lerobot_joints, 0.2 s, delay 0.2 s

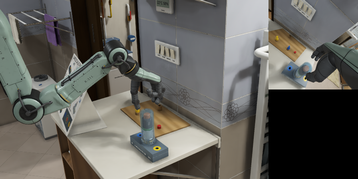R joints 18 5 118 12 -87 -17, 565 -92 220, 0 0 -100, 100 5 0, 62, tips 19 15 149, 30 97 150, 8 97 150, -14 49 80. Torso joints 838. Base. Camera 6 -1056 753, 43 81 -39, 87 -49 -7
{"j1.pos": 17.7, "j2.pos": 4.7, "j3.pos": 117.6, "j4.pos": 11.9, "j5.pos": -86.8, "j6.pos": -17.2, "grip.pos": 54, "thumb_x.pos": 19.4, "thumb_y.pos": 15.5, "thumb_z.pos": 148.9, "index_x.pos": 30.5, "index_y.pos": 96.8, "index_z.pos": 150.0, "middle_x.pos": 7.6, "middle_y.pos": 97.1, "middle_z.pos": 150.1, "ring_x.pos": -13.6, "ring_y.pos": 48.7, "ring_z.pos": 79.7, "t1.pos": 838.0, "forward.pos": 0.0, "left.pos": 0.0, "turn_left.pos": 0.0}

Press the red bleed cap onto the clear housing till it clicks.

{"j1.pos": 17.4, "j2.pos": 4.8, "j3.pos": 117.1, "j4.pos": 11.7, "j5.pos": -86.5, "j6.pos": -16.8, "grip.pos": 54, "thumb_x.pos": 19.4, "thumb_y.pos": 15.0, "thumb_z.pos": 149.2, "index_x.pos": 30.5, "index_y.pos": 97.0, "index_z.pos": 150.0, "middle_x.pos": 8.6, "middle_y.pos": 96.1, "middle_z.pos": 150.0, "ring_x.pos": -13.6, "ring_y.pos": 48.7, "ring_z.pos": 79.8, "t1.pos": 838.0, "forward.pos": -0.1, "left.pos": 0.0, "turn_left.pos": 0.0}
